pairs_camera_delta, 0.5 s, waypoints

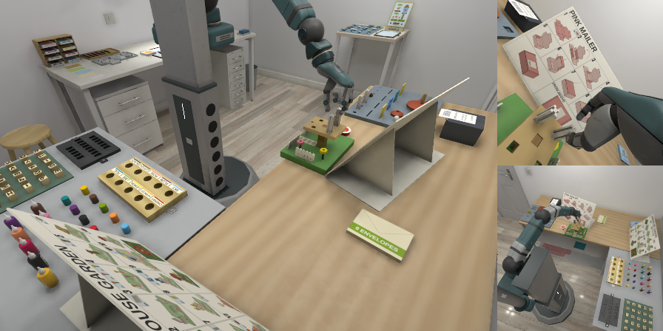R 268 -175 815, -6 89 46, 76 34 -55, 16, tips 15 25 125, 15 69 125, 6 43 73. Base. Camera 1357, -2 -79 -62

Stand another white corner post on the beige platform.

position x=+111 y=-93 z=+129 rotation rx=+9.1 ry=+3.8 rz=-6.2 grip=+1 thumb thumb_x=+0 thumb_y=+0 thumb_z=+0 index index_x=+0 index_y=+0 index_z=+0 middle middle_x=+0 middle_y=+0 middle_z=+1 | base forward=+0 left=+0 turn_left=+0.0
